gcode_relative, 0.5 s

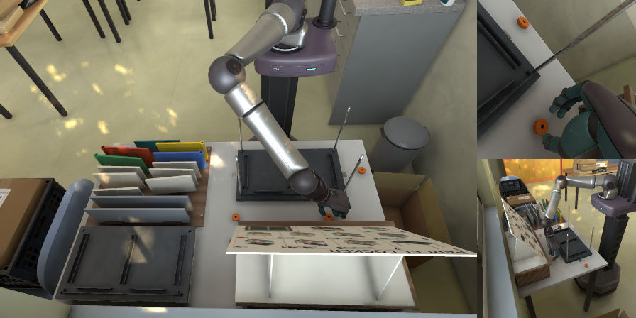R 568 149 44, 17 3 -99, -18 98 0, 32, tips 15 23 124, 24 71 125, 7 70 125, -10 40 66, -22 39 60. Base. Camera 964 -89 917, -57 -7 -82, -4 100 -6

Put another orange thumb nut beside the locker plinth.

G91 G1 X0.4 Y-0.6 Z-2.8 A0.0 B0.0 C0.0 S32.7
